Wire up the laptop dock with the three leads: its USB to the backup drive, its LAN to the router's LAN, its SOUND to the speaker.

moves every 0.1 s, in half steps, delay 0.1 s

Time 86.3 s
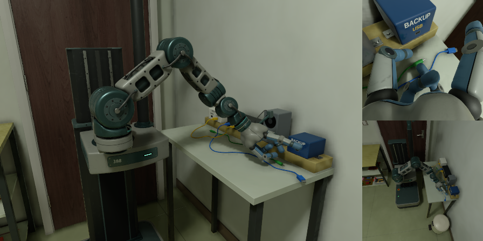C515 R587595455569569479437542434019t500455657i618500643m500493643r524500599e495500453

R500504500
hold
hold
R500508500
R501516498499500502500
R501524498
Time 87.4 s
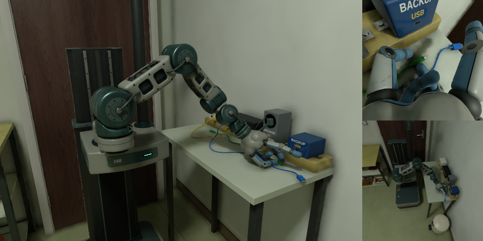C515 R587601455569569478438542434019t500455657i618500643m500493642r524500599e498504455

Rr500500499
Rr499500499
Rt500511500
Rt500517501
Rt500517500r499500501
Rt500512500r499500503
Rt500510498r499500504
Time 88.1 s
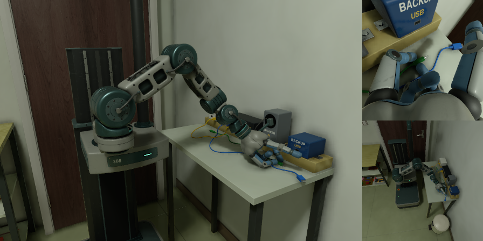C515 R587601455569569479438542434003t500470659i618500643m500493642r523500597e498503455

Rt500514496m500500501r500500504
Rt500518494m500500501
Rt500520493m500499501r501500500
Rt500521491m500497500r501500498
Rt500521489m500494497
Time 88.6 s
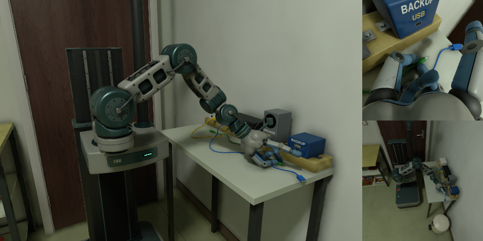C515 R587600455570569479438542434002t500475659i618500643m500496646r523500601e498503455

Rt500520488m500489494r500500498
hold
R497512495t500499500m500494494
Rt500498501m500492492
R499508496m500491491
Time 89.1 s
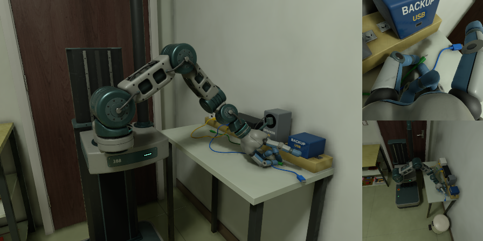C515 R587600455569569479438542434002t500475657i618500643m500496647r524500598e498503455

R499500497t500504499m500491490
R498494499t500509497m500492492
R500490500t500513495m500494495
R497484501
R494480500t500499500m500506506
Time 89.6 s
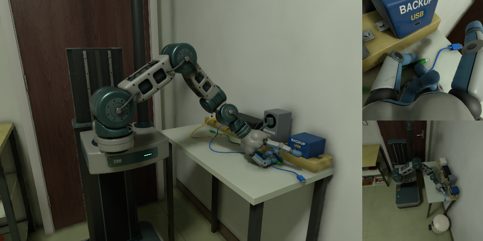C515 R587600455569569479438542434000t500479656i618500643m500487636r524500598e497502454

R489472501t500496501
R489466501m500506506
R492468499
R494476500
R496488501
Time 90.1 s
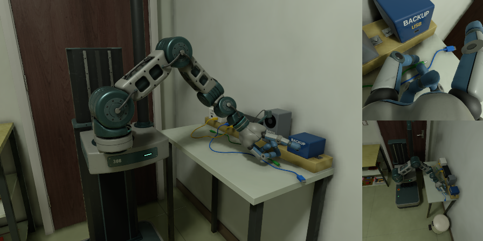C515 R585592455569569479438542434000t500476657i618500643m500493643r524500598e493497453

R498496499
hold
hold
hold
R502500494499506502500
R505500485501512503500
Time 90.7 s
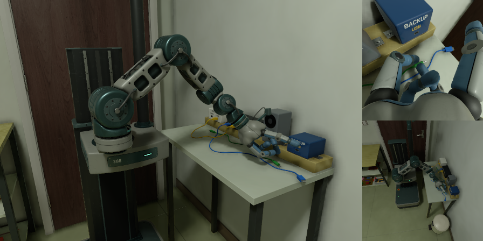C515 R584591455569569478437541434000t500476657i618500643m500493643r524500598e493497453

R511502472501520504500
R513502460502526507500
R519500449501534509500
R521498444503536509500
R522496440503538509500
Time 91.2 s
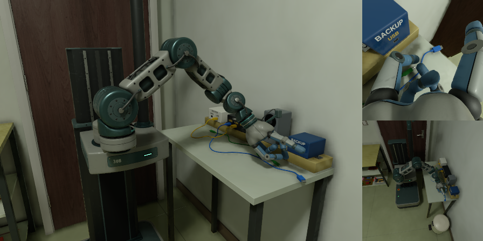C515 R588592444558574465422538451000t500476657i618500643m500493643r524500598e498499453

R520496441503538509500
R517506449503534509500
R516514459504530508500
R509518473503520505500
R504516487501510503500
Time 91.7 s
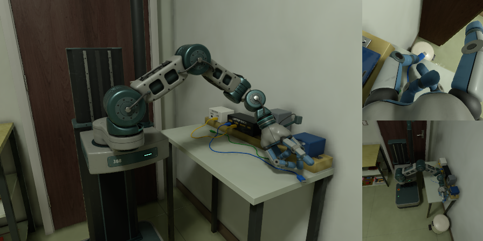C515 R592594430538579452407532480000t500476657i618500643m500493643r524500598e510505452

R502508494500504500500
hold
R500500500
hold
Rt500486500m500502502
Rt500482500
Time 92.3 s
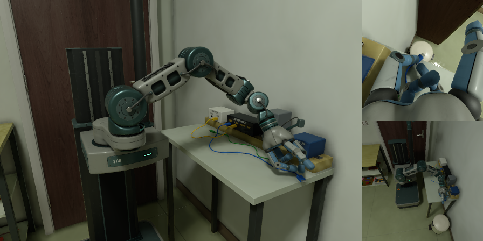C515 R592595430537579452407532481000t500475657i618500643m500493643r524500598e511506452

Rt500481500
Rt500488500
hold
hold
hold
hold
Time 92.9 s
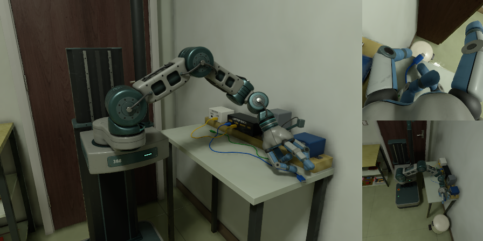C515 R592595430537579452407532481023t500453657i618500643m500495645r524500598e511506452

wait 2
R500508500
R501516498500498500500
R501524498
R499526497
R500522500
R500514500
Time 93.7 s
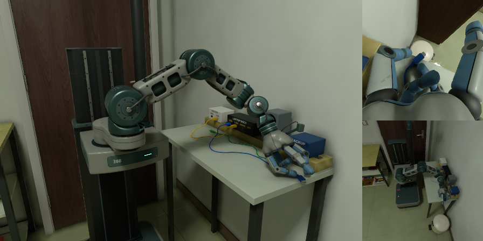C515 R592600429537579452407532481023t500453657i618500643m500495645r524500598e513509452

hold
hold
Rm500501501
Rm500501502
R500502500t500511500m500502503
Rt500517500m500503504
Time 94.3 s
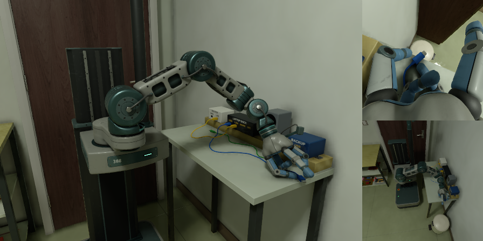C515 R592601429538579452407532481021t500453657i618500643m500494644r524500598e513509452

R500502500
Rt500511499m500504504
R498506499500500500500t500515498m500504502
Rt500518496m500503501
Rt500521494m500502499
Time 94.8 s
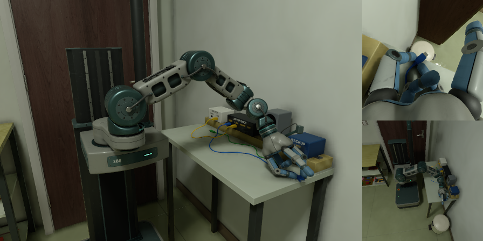C515 R593600430539579452408534480010t500468659i618500643m500497647r524500598e512509452

R495508496t500520492m500499497
Rt500519491m500495495
Rt500516490m500490494
Rt500513491m500490495
Rt500511491m500492498
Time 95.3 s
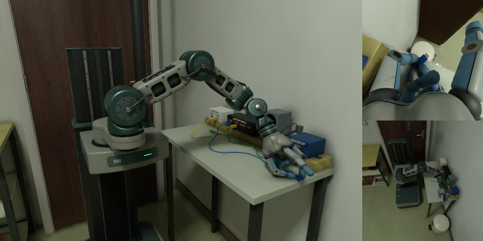C515 R592600430539579452408534480009t500470657i618500643m500498646r524500598e512509452

Rt500511493m500492499
Rt500512495m500492499
R503504499
R503502499
R503498499
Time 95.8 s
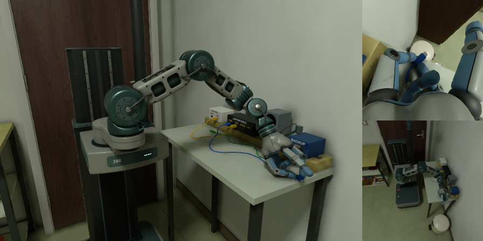C515 R592600430538579452408533480010t500467656i618500643m500495647r524500598e512509452

R501494498
R499488497
R495478496
R492468499t500502502m500498496
R490464499t500502504m500499497
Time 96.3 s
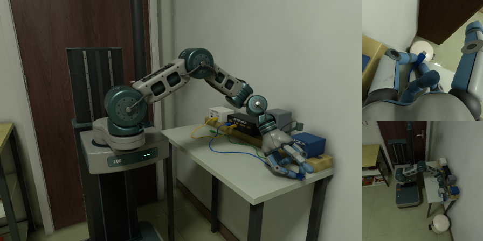C515 R592597430538579452408533480011t500469656i618500643m500500652r524500598e511507452

R492468499t500502505m500498496
R496476501t500504502m500495494
R497488501t500505499m500492493
Rt500505494m500489490
hold
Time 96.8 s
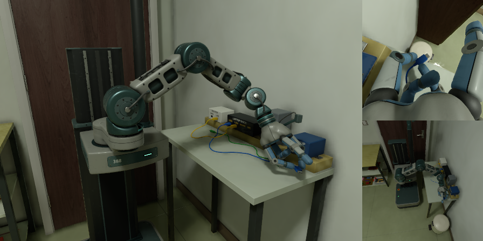C515 R590591430538579452408533480010t500469661i618500643m500498647r524500598e508503451

Rt500501496m500496498
Rt500504496m500496499
Rt500506496m500495499
R497500503t500510496m500493498 B502500500
R495500509t500512498m500492496 B505500500
